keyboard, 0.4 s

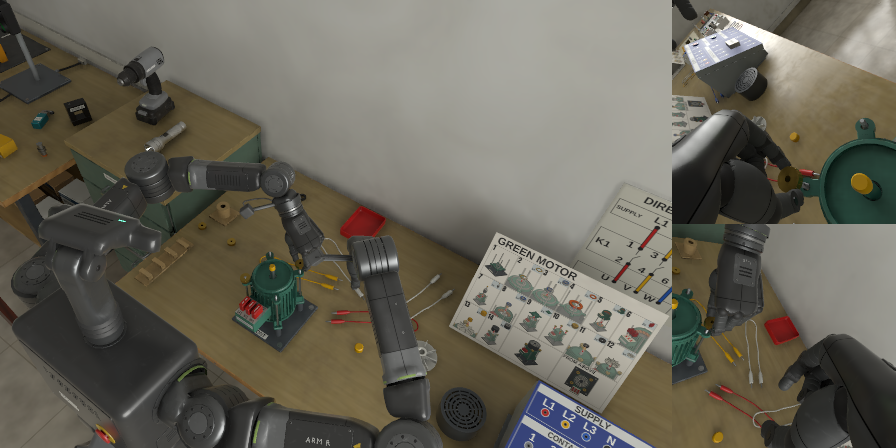R 85 875 631, 0 100 0, -1 0 100, 20, tips 15 22 124, 15 71 125, 7 44 74, -10 40 66, -21 39 60. L -35 1003 756, -1 100 0, -65 0 76, 10, tips 15 -30 125, 15 -65 126, 6 -45 65, -10 -42 57, -22 -41 52. Base. Camera 1225, 4 75 66, 100 -5 0

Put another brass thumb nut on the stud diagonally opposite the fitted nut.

L> d1 f1 x10
